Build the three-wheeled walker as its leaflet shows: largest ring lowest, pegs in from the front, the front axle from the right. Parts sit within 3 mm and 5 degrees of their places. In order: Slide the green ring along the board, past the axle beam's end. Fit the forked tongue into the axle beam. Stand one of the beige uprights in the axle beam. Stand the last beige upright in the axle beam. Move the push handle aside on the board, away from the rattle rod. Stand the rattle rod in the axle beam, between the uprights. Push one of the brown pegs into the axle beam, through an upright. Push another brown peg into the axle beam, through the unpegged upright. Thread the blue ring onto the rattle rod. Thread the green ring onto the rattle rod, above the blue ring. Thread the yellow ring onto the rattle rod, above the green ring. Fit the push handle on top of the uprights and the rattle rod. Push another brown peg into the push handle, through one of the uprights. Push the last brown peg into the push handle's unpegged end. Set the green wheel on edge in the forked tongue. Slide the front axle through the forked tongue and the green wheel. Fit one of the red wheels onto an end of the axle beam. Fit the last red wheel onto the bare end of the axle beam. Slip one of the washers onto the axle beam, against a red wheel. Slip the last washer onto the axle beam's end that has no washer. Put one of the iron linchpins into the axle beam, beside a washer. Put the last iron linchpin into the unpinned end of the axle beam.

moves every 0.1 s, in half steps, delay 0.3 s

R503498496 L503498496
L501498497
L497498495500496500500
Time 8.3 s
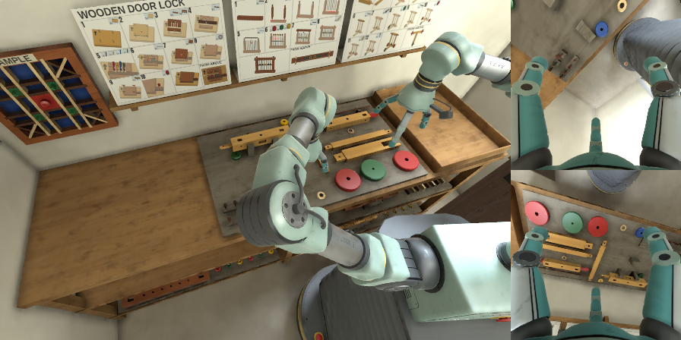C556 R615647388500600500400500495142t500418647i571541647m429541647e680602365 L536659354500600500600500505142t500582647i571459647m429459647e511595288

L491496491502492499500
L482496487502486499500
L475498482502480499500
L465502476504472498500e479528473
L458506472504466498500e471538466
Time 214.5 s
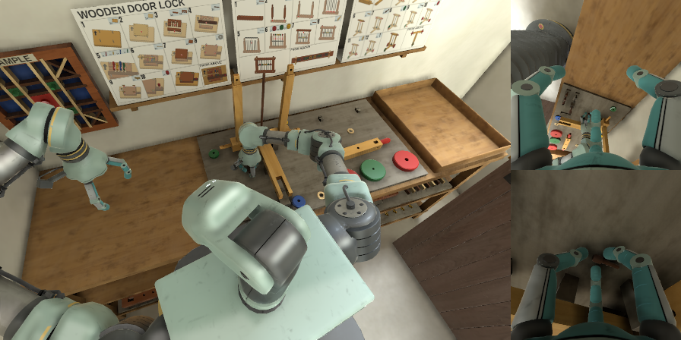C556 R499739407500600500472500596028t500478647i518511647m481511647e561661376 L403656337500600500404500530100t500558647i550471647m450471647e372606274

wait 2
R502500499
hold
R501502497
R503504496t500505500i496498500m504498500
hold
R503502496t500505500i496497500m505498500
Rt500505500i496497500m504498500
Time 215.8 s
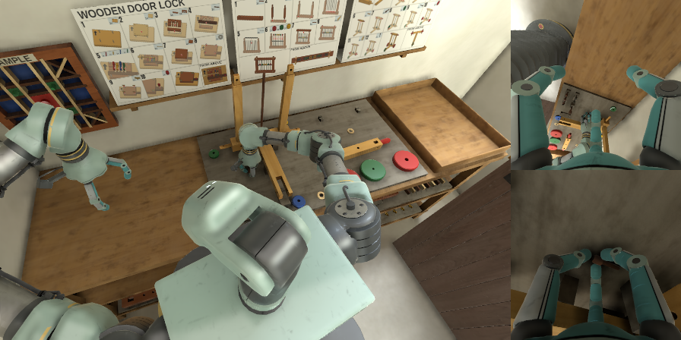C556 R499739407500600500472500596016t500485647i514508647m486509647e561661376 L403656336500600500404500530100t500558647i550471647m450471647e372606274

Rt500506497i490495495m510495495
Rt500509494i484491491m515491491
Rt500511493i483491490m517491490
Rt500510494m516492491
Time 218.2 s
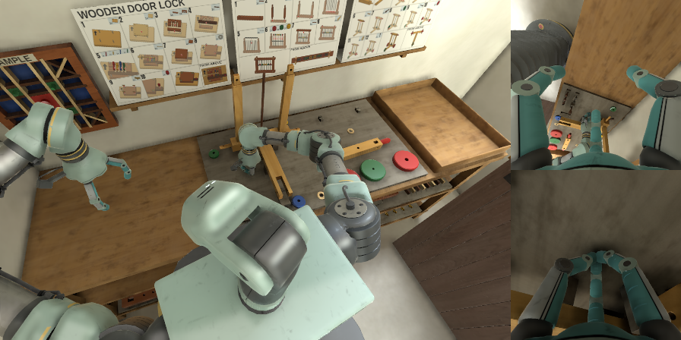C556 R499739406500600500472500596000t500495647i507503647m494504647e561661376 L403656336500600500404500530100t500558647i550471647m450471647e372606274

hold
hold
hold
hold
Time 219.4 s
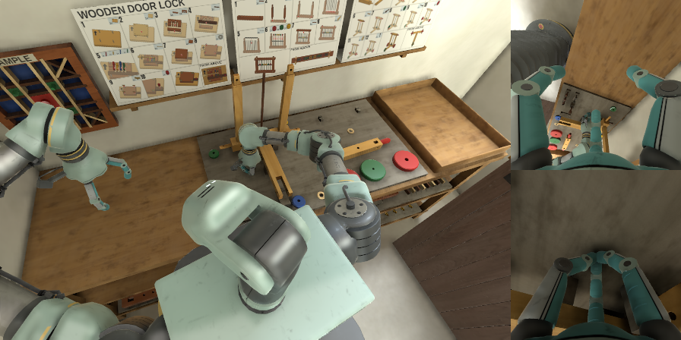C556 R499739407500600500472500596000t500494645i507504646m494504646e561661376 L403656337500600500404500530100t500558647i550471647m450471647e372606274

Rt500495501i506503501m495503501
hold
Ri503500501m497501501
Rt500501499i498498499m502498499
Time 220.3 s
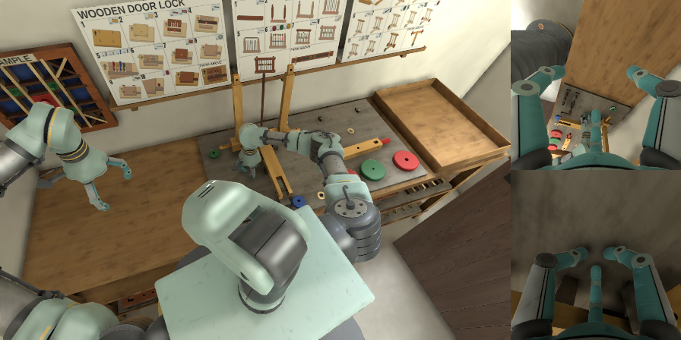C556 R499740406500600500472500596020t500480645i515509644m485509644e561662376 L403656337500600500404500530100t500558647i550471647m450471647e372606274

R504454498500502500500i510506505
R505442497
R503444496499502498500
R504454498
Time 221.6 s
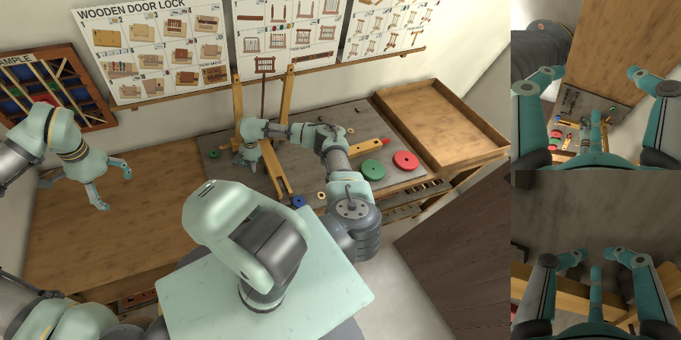C556 R500729406500600499472501596028t500478647i519511646m481511646e563655378 L403656337500600500404500530100t500558647i550471647m450471647e372606274

R512370480501454502500
R509368475501450502500
R505370470500450500500
R502372470502450499500
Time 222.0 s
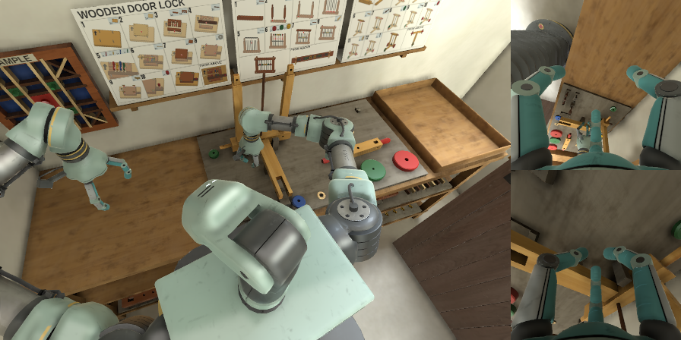C556 R502712405499600501455499589028t500478647i519511646m481511646e569647380 L403656337500600500405500530100t500558647i550471647m450471647e372606274

R501374468501450497500
R500376466499450498500
R501378463499450498500
R501378463499450498500
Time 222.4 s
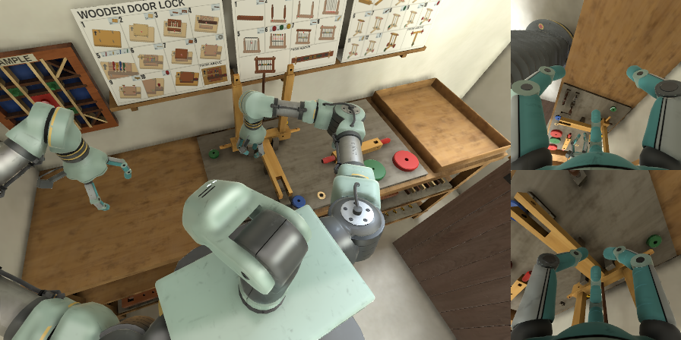C556 R502692400499600502432498573028t500478647i519511646m481511646e572635382 L403656337500600500404500530100t500558647i550471647m450471647e372606274

R504376464499450498500e495434503
R507378467499452498500
R510386472499456498500
R510404477499464498500
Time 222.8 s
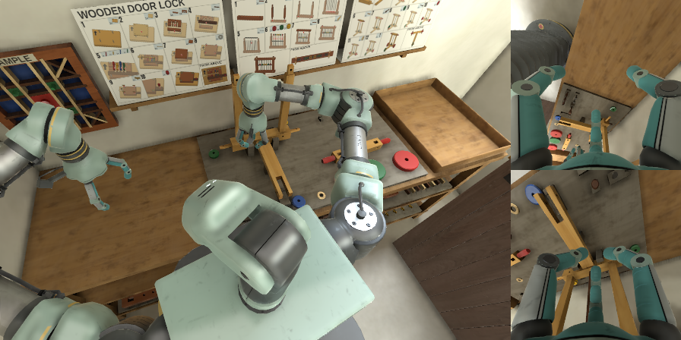C556 R502673395499600502414498551028t500478647i519511646m481511646e572623383 L403656337500600500404500530100t500558647i550471647m450471647e372606274

R509436484499476498500
R506464490
hold
hold
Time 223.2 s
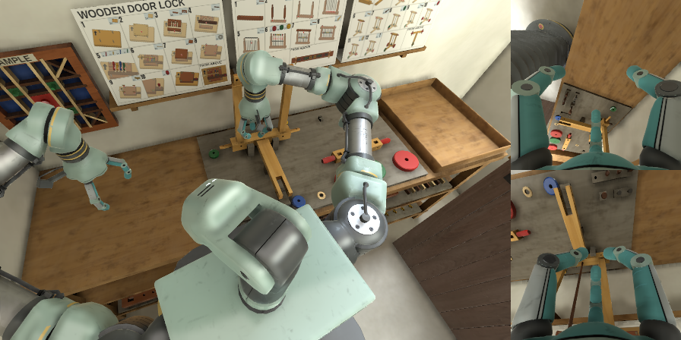C556 R503657391499600501405499532028t500478647i519511646m481511646e572613382 L403656337500600500405500530100t500558647i550471647m450471647e372606274

hold
R501498497
B500500498
B500499492
B501498483
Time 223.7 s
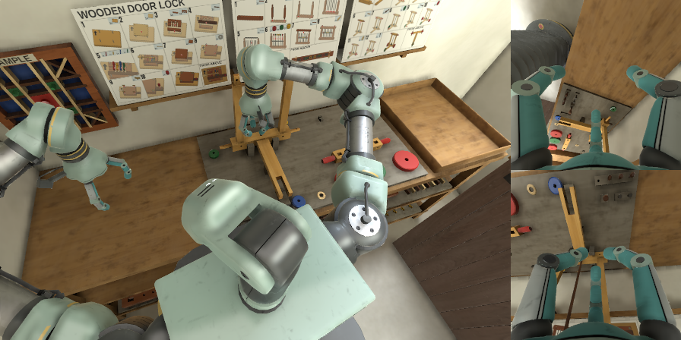C556 R504655391500600501405500530028t500478647i519511646m481511646e572612382 L403656337500600500404500530100t500558647i550471647m450471647e372606274

B501498473
B502497464
B502496456
B502495448
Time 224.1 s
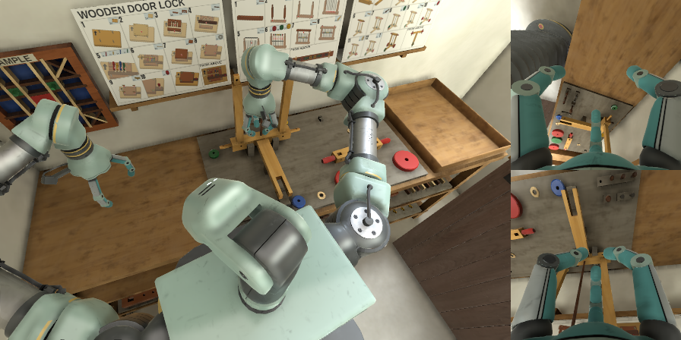C556 R510655391500600501406500534028t500478647i519511646m481511646e578612380 L407656341500600500406500534100t500558647i550471647m450471647e373606280

B502494440
B503493434
B503493428
B503493423
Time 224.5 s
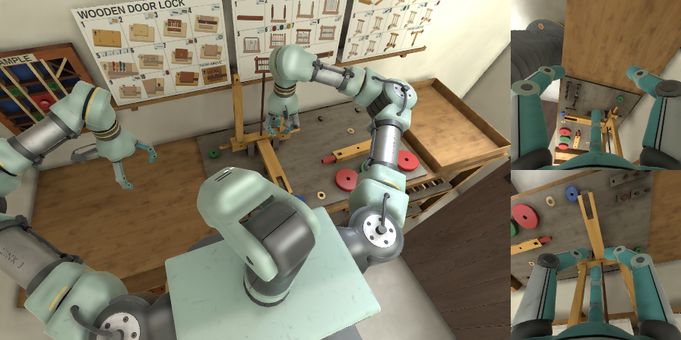C556 R530655391500600501412500547028t500478647i519511646m481511646e596612370 L421656357500600500412500547100t500558647i550471647m450471647e379606301

B503492419
B503492416
B503492414
B503492413
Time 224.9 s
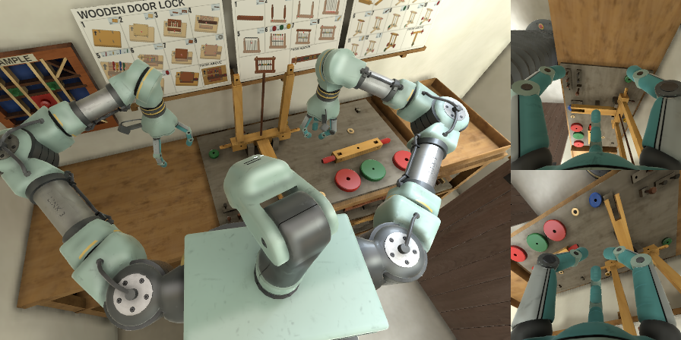C556 R560655386500600501424500565028t500478647i519511646m481511646e620612351 L447656376500600500424500565100t500558647i550471647m450471647e393606331

B503491413
B503491414
B503492417
B503493421
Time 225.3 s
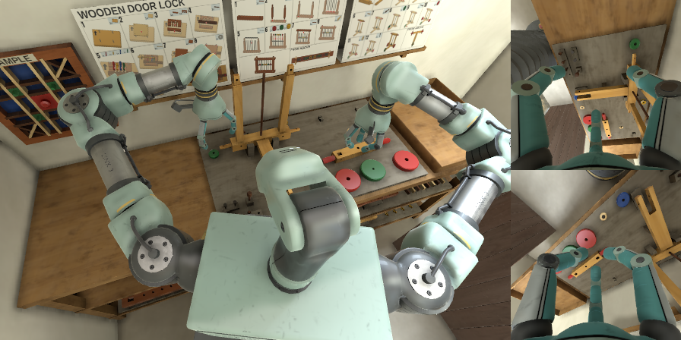C556 R593655372500600501443500582028t500478647i519511646m481511646e642612323 L480656390500600500442500582100t500558647i550471647m450471647e417606359

B503493425
B503493430
B502494436
B502495442
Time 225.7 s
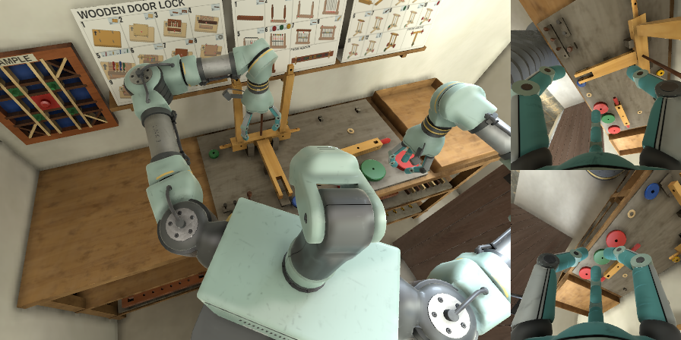C556 R619655352500600501463499593028t500478647i519511646m481511646e655612294 L513656396500600500462500593100t500558647i550471647m450471647e445606380

B502495450
B502496458
B501497468
B501498476
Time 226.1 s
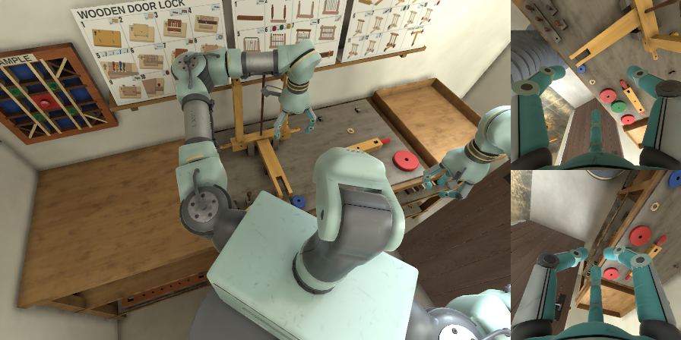C556 R635655334500600501479499598028t500478647i519511646m481511646e661612270 L538656395500600500479500598100t500558647i550471647m450471647e468606391

B501499486
hold
hold
hold
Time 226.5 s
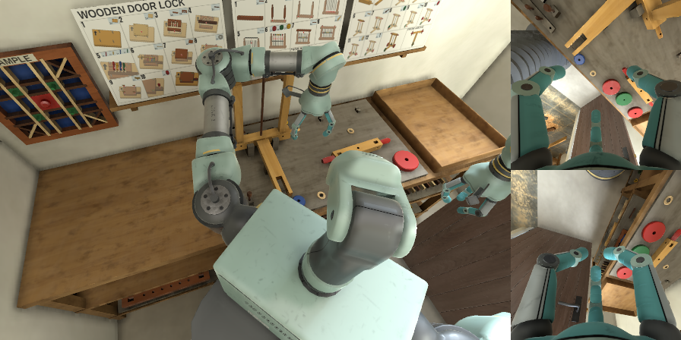C556 R641655325500600501486499599028t500478647i519511646m481511646e662612260 L549656393499600500486500599100t500558647i550471647m450471647e479606395

hold
hold
hold
hold
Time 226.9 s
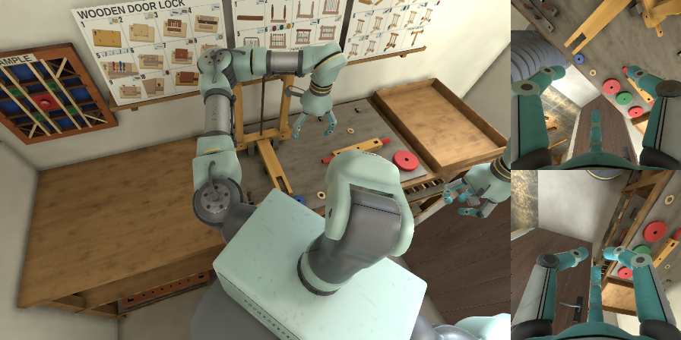C556 R640655326501600500486500599028t500478647i519511646m481511646e662612260 L548656394500600500486500599100t500558647i550471647m450471647e479606395

R499506498e498510505 L499506498e505508502
R497516499e498522505 L499516498e505520502
R496532497e498538505 L497532499e504536500
R498546496e498552505 L498546496e504550500
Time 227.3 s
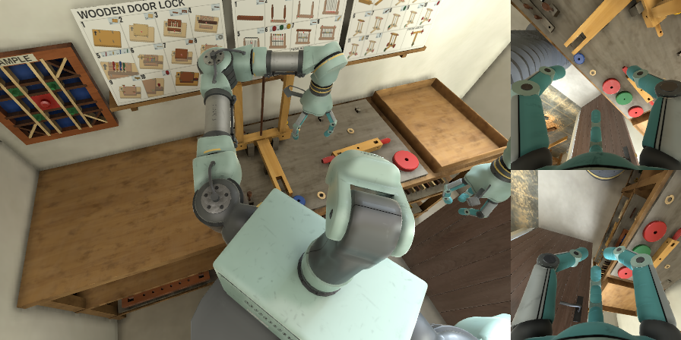C556 R640655326501600501486500599028t500478647i519511646m481511646e662612260 L549656394500600500486500599100t500558647i550471647m450471647e478606395

R499560498e500564504 L498560496e504562500
R499566498e500570504 L498568496e505568502
R499564498e500566504 L499564498e505566502
R499558498e500562504 L499558498e505562502
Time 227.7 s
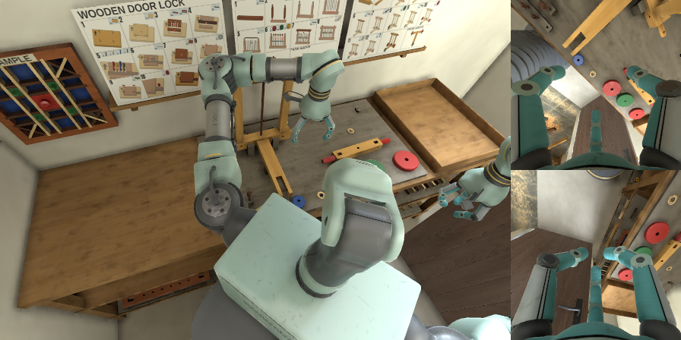C556 R640663326501600500486500599028t500478647i519511646m481511646e662619260 L548663394500600500486500599100t500558647i550471647m450471647e478613395

R499552498e500558504 L499552498e504556500
R498554496e500560504 L498554496e504558500
R498556496e500562504 L498556496e504558500
R498554496e498560505 L499554498e504558500
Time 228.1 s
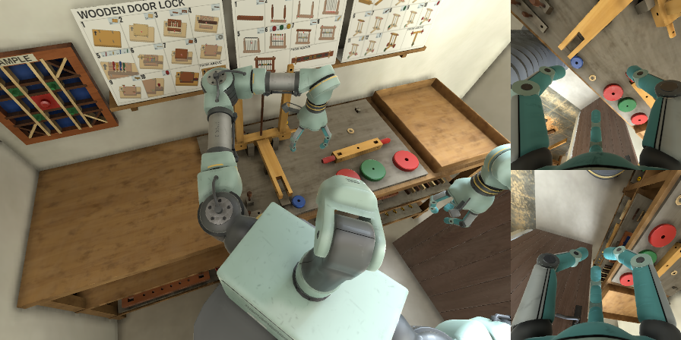C556 R640673326501600500486500599028t500478647i519511646m481511646e662629260 L549674394500600500486500599100t500558647i550471647m450471647e479623395

R499556498e498562505 L497556499e504560500
R499554498e498560505 L497554499e504560500
R499556498e498562505 L499556498e504562500
R497558499e498564505 L499558498e505562502
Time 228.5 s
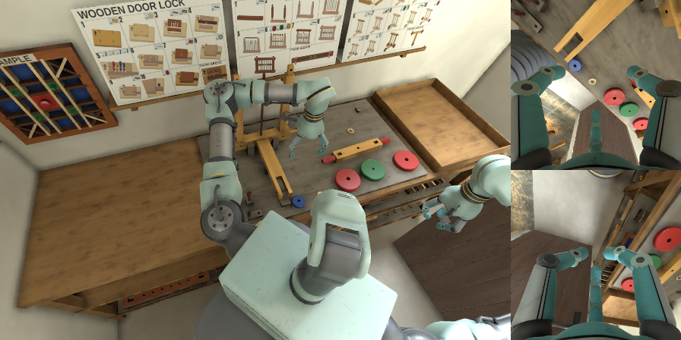C556 R640682326501600501486500599028t500478647i519511646m481511646e662638260 L549683394500600500486500599100t500558647i550471647m450471647e478632395

R497554499e498560505 L499554498e505558502
R499552498e498556505 L498552496e504556500
R499550498e498556505 L499550498e504554500
R499546498e498554505 L498546496e504554500
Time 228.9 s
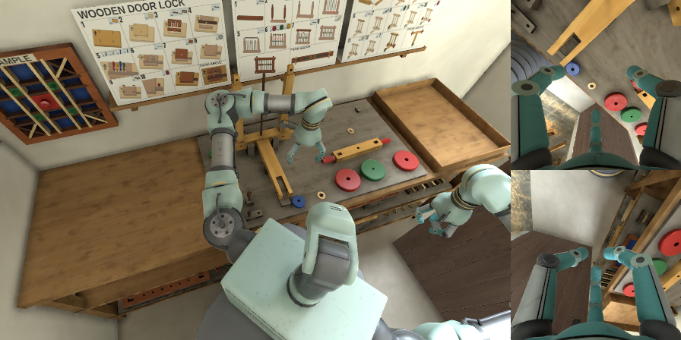C556 R640692326501600500486500599028t500478647i519511646m481511646e662648260 L548692394500600500486500599100t500558647i550471647m450471647e479642395

R499536498e498546505 L499538498e504546500
R499522498 L499524498e504532500
hold
hold
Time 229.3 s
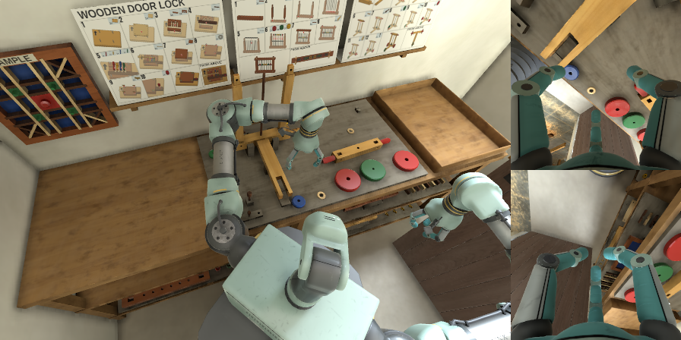C556 R640700326501600500486500599028t500478647i519511646m481511646e662656260 L548700393500600500486500599100t500558647i550471647m450471647e479650395

hold
hold
L488502502502498495500t500492500i494504500m506503500
L472504510503494489500t500488500i490505500m510505500
L443508521505488479500i490505500m510505500
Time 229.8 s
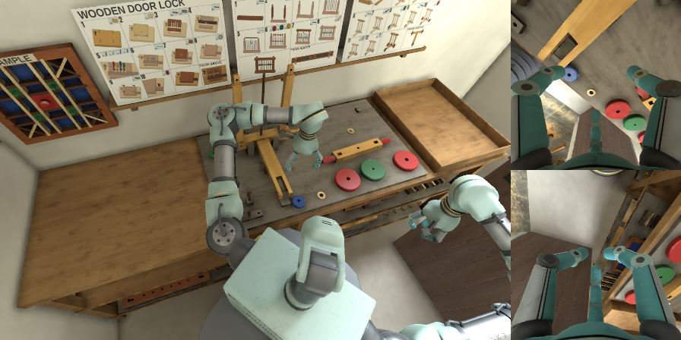C556 R640701326501600501486500599028t500478647i519511646m481511646e662658260 L548702394500600500486500599100t500558647i550471647m450471647e479652395

L419512531509484470500t500494500i490506500m510506500
L399516540510480463500t500491500i490506500m510506500
L388518545512480458500t500489500i489506500m511506500
L380518547511478456500t500488500i489506500m511506500
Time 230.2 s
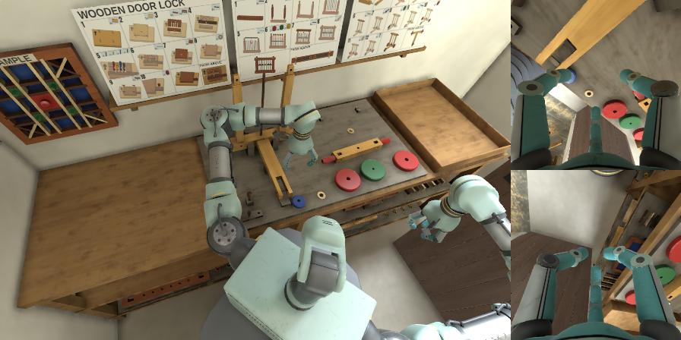C556 R641701326501600501486500599028t500478647i519511646m481511646e662658260 L542703396509600503481499598076t500547647i539477647m460477647e467655394

L378516547510478454500t500488500i489506500m511506500
L375514546510478454500t500493500i495503500m505503500
L371512548510478454500t500495500i496503500m504503500
L367512548510478454500t500497499i495503498m504503498
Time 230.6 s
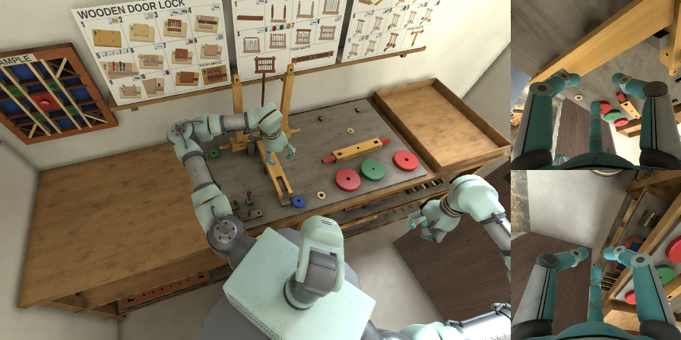C556 R640701326501600501486500599028t500478647i519511646m481511646e662658260 L525706404531594510469499595046t500532647i526485647m473484647e439665384

L362510548508478455500t500493498i490506496m510506496
L361510549506478456500t500498500i500500499m501500500e402496375
L360508551503478455500i503498501m497498501e423500389
L361510558503478458500t500502501e446506411
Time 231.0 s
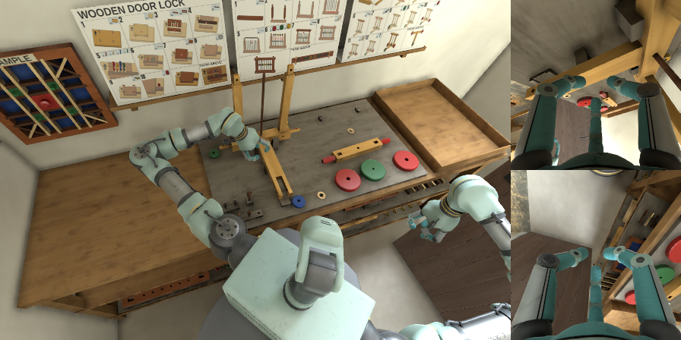C556 R640701326501600501486500599028t500478647i519511646m481511646e662658260 L504708412552583519459505591031t500526646i519489645m480489645e415667363

L363512561501478459500e462512436
L369518569497480463500e483516468
Re499500503 L381522579492480468500e501522502
L412532594488482477500
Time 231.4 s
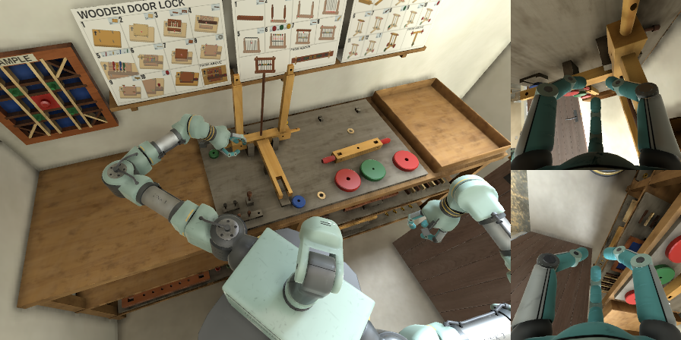C556 R640701326501600501486500599028t500478647i519511646m481511646e662658260 L483710422567569527451514586035t500526646i522487646m478487646e404667347

L446542608482484487500
L494554612479488500500
R501500497 L532562612476492510500
L563564602477494517500
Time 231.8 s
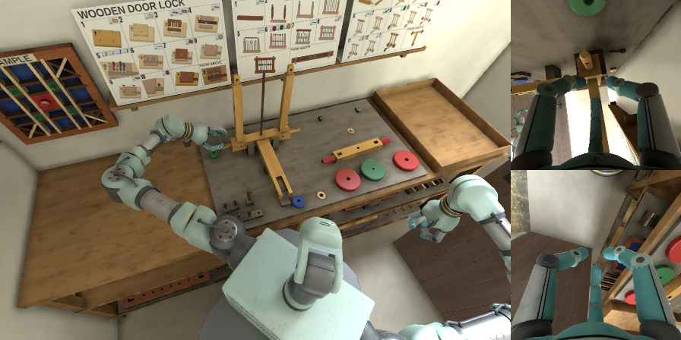C556 R640701326501600501486500599028t500478647i519511646m481511646e662658260 L467715436574560530445528579036t500526646i522487646m477487646e406670350

L577560590479496520500
L570548569484498517500
L553534549489498513500e585504571
L530518527
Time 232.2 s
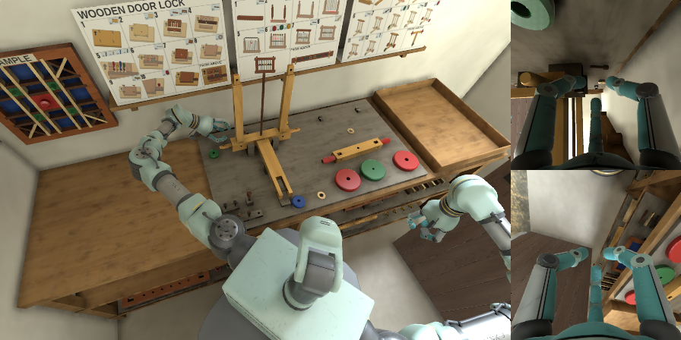C556 R640701326501600500486500599028t500478647i519511646m481511646e662658260 L473726454569568524441534573036t500526646i522487646m477487646e422670370

hold
L505498502499500503500
L501496497501500502500
hold
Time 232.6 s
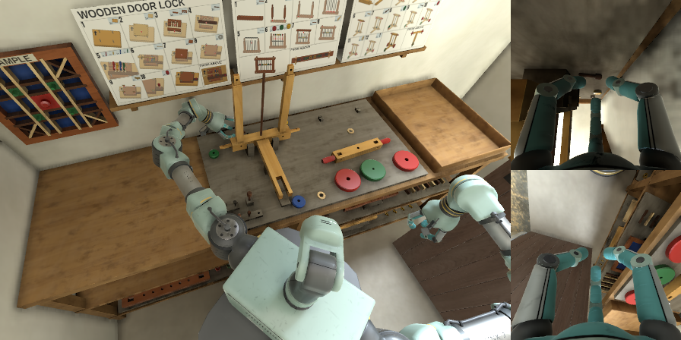C556 R640701326501600500486500599028t500478647i519511646m481511646e662658260 L480730460565573521439535571036t500526646i522487646m477487646e432671379

hold
L501496497
L504496498498498501500t500492500i493504500m507504500
L504498500496496500500t500488500i490506500m510506500
L511498503491488500500t500489500i490506500m510506500
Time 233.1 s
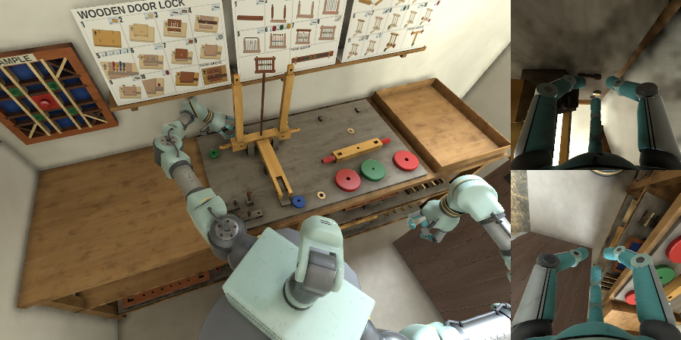C556 R640701326501600500486500599028t500478647i519511646m481511646e662658260 L480731460565573521438534571036t500526646i522487646m477487646e432671379

L515498508486480499500t500497499i496502499m504502499
L522498511479474500500t500494497i492504496m508505496
L526498516475468500500t500499500i499501500m501501500
L527500517472466499500t500496499i496503498m504502498
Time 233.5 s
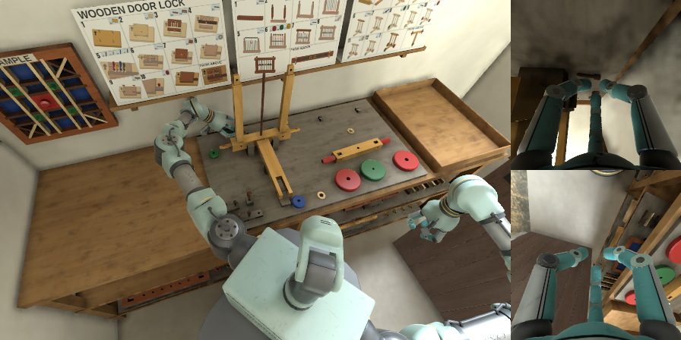C556 R640701326501600500486500599028t500478647i519511646m481511646e662658260 L481731461564574521435537566013t500514646i513493646m487492646e433671380

L527500517472464499500t500496499i495503498m505503498
L527500517472464499500t500501501i501499501m499499501
L529500516472466499500t500501501i501500501m500500501
L532500517477470499500t500503502i504498503m497498503
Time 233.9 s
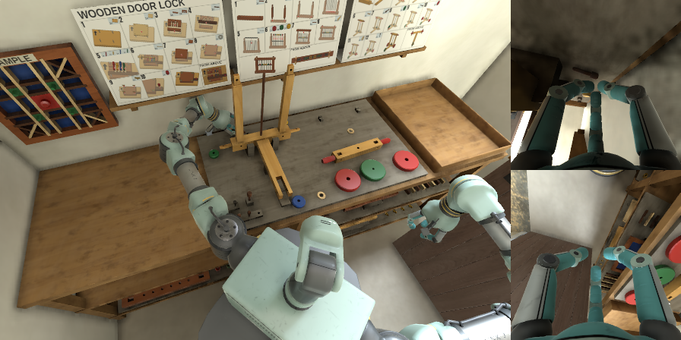C556 R640701326501600500486500599028t500478647i519511646m481511646e662658260 L485731464560577521425546547003t500510645i508496644m492495644e438670383

L535502515482478500500
L536504513489486501500
L536504508
L526504507
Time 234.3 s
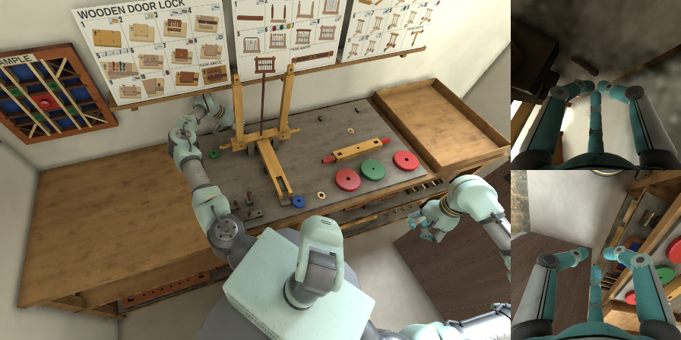C556 R640701326501600500486500599028t500478647i519511646m481511646e662658260 L490732467557579521419551527008t500512647i511494646m489494647e444670387

L517500502
hold
hold
hold
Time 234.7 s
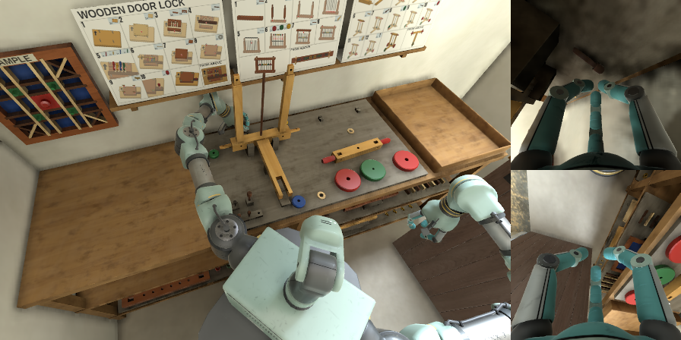C556 R640701326501600500486500599028t500478647i519511646m481511646e662658260 L494733469556580520418552523009t500513647i511494647m489493647e449670389

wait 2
L502494495
L502492495
hold
L500494496
hold
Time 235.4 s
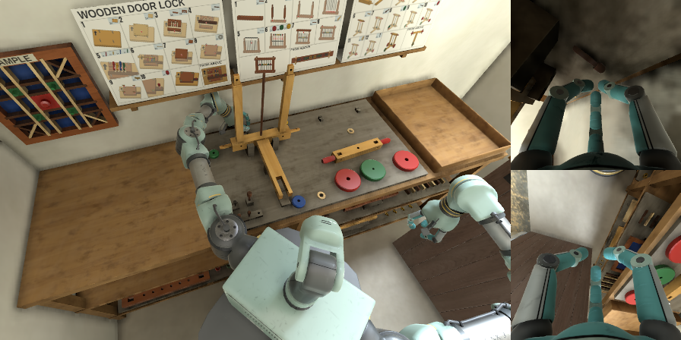C556 R640701326501600500486500599028t500478647i519511646m481511646e662658260 L495733469556580520418552524009t500513647i511494647m489493647e449670389

hold
L500498496
L501502497
L501506497
L501510497
L501512497
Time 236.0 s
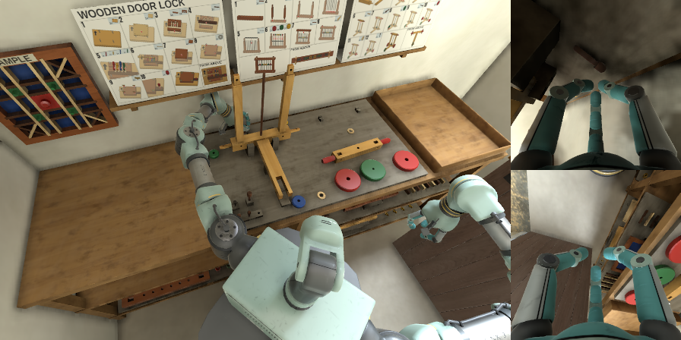C556 R640701326501600500486500599028t500478647i519511646m481511646e662658260 L495733469556580520418552524009t500513647i511494647m489493647e449670389

L501512497
L501512497
L501512497499498498500
L498508496
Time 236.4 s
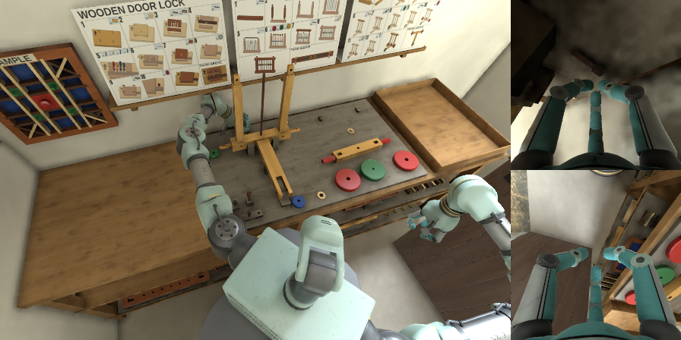C556 R640701326501600500486500599028t500478647i519511646m481511646e662658260 L495736469556580520418552524009t500513647i511494647m489493647e450672389

L495506496
L492502493
L489500492
L487498493t500501500
